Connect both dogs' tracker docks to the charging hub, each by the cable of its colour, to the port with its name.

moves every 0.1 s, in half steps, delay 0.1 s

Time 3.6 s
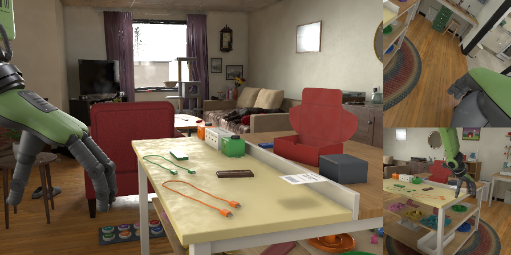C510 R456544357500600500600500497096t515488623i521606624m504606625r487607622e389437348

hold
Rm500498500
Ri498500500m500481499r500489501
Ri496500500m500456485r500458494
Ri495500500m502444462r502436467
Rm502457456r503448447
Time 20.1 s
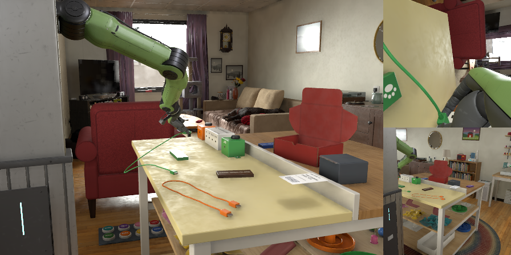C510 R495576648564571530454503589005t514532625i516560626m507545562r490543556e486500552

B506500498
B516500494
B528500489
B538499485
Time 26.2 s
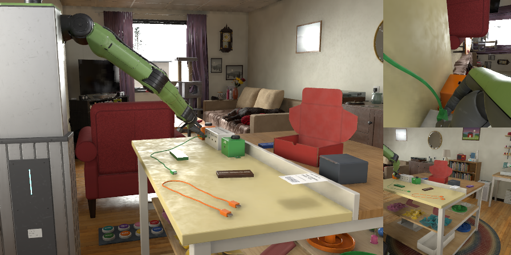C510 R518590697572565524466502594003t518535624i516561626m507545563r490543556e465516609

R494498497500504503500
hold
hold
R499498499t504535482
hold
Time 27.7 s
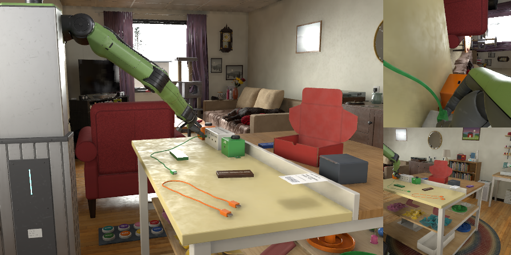C510 R518590697571567523468501595004t517535624i515562627m507545563r490543556e466515609

Rt500497500i500503500
Rt500497499i500503499
Rt500491500i500507499m500499503r500499503
Rt499491500i500507499m500498504r500497506
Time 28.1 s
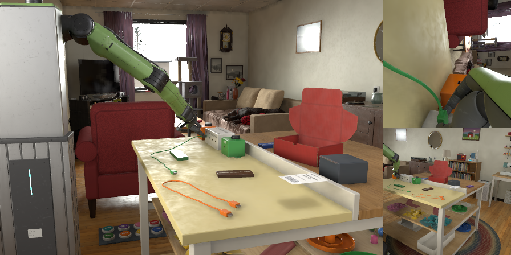C510 R518590696571567523468501595009t517531624i515565626m507545563r490543556e466515609

Ri500505500m500499507r500497506
Ri500501500m500499507r500498506
Rm500500506r500500505
R496492499500498500500m499500504
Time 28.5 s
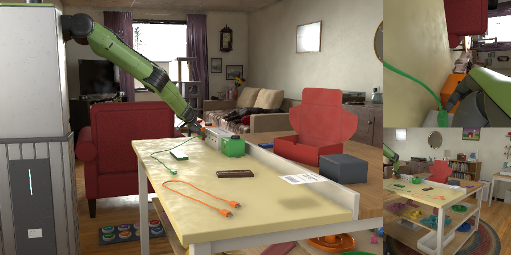C510 R518590696571567523468501595019t516523624i515571626m507543571r490540563e466515609

R489480497497496500500r500500502
R480466494493496501500
R473456490491496503500
R471460481490502504500
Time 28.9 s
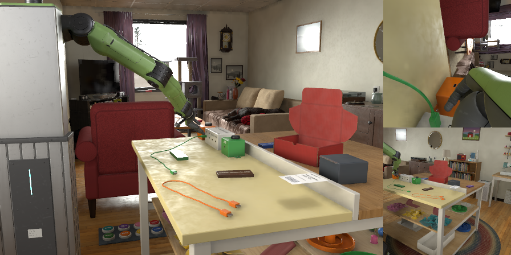C510 R515584696570568522466504594019t516523624i515571626m506543574r490540566e469510606

R474474470489514505500
R478488460490524507500
R481496454493532507500
R481500449494536506500t499500500
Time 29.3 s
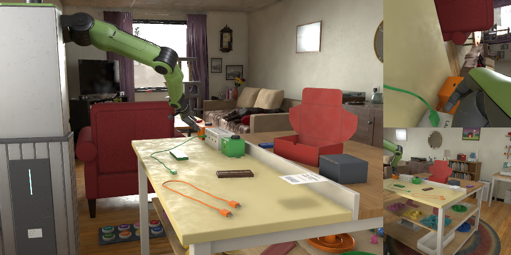C510 R510580688569572509477510597019t516523624i515571626m506543574r490540566e476496604

R480500447497536503500
R478500446499536501500
R478500446500536500500
R480500444501534499500
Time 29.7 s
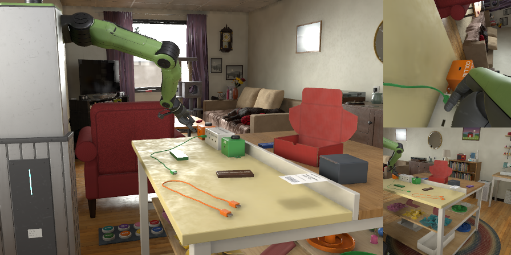C510 R505580677567574489504511599019t515523624i515571626m506543574r490540566e478491604

R478502443503534497500
R478504440503534497500
R478504440504534499500
R477502442506534497500
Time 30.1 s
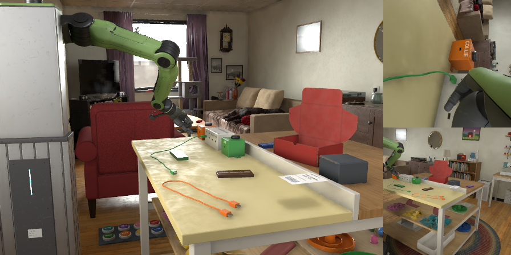C510 R501580664563573474529509595019t515523624i515571626m506543574r490540566e478491602

R477502442504534496500
R477502442504532496500
R477502442504532496500
R476502440504534496500
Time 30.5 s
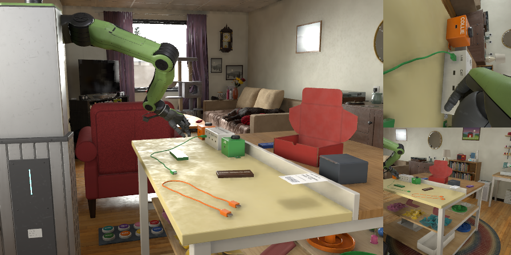C510 R496580651557573462552504585019t515523624i515571626m506543574r490540566e477493597

R476502440504534496500
R477500442506532494500
R478500440506532494500
R477502439506534494500
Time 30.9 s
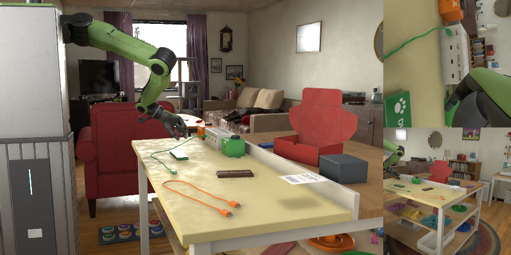C510 R490581637549573452571498570019t515523624i515571626m506543574r490540566e474498591

R477502439506534494500
R477500439506534492500
R476500440506532492500
R480502447504528493500
